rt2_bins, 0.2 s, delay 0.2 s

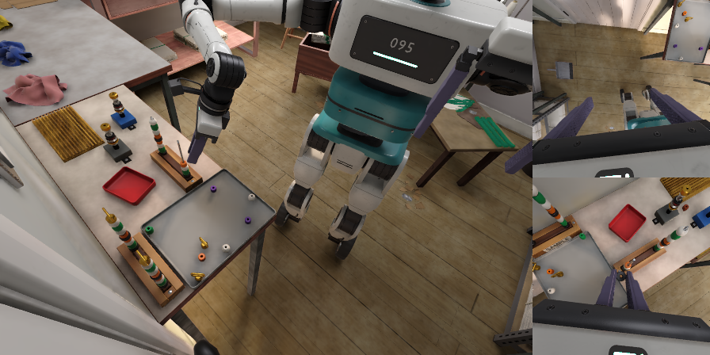R 467 -356 139, 22 -30 -93, -81 -59 0, 21. L 380 159 393, 0 0 -100, 0 -100 0, 128. Base. Camera 802 9 667, -56 -25 -79, -49 87 8

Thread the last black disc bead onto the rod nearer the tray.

0 119 121 145 128 129 168 221 128 128 128 128 128 128 0 128 128 128
